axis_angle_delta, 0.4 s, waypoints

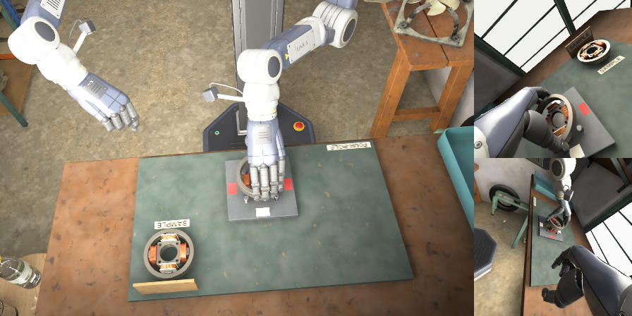R 380 -350 958, 0 0 -100, 50 87 0, 27, tips 15 18 124, 14 76 125, 6 44 74, -10 40 66, -22 40 59. L 495 -57 890, 1 0 -100, -100 0 -1, 96, tips 15 3 125, 21 -113 119, 4 -114 122, -13 -110 120, -29 -105 102. Camera 923 -97 1644, -53 0 -85, 7 100 -4

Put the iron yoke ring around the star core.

right position: 0.0 0.0 0.0; gripper: 2.7; thumb: 0.0 0.0 0.0; index: 0.0 0.0 0.0; middle: 0.0 0.0 0.0; ring: 0.0 0.0 0.0; little: 0.0 0.0 0.0
left position: 0.0 0.0 -1.0; rotation: 0.32 -0.91 -0.27 0.1; gripper: 8.7; thumb: -0.1 -3.2 0.1; index: -0.1 1.5 0.4; middle: 0.0 1.3 0.3; ring: 0.1 0.7 0.2; little: 0.0 0.0 0.0
